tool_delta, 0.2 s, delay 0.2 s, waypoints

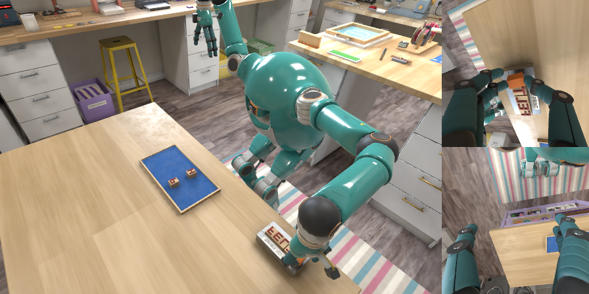R -60 384 1072, 0 100 0, 53 0 -85, 126, tips 0 -75 146, 12 74 147, -12 74 147. L 224 620 289, 15 98 13, -92 18 -35, 28, tips 0 23 145, 12 -27 147, -12 -19 147. Base. Camera 686, 2 66 75, 100 -3 0

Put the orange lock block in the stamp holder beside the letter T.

L494500504502499503486t500494498i500500500m500509497 B500500500
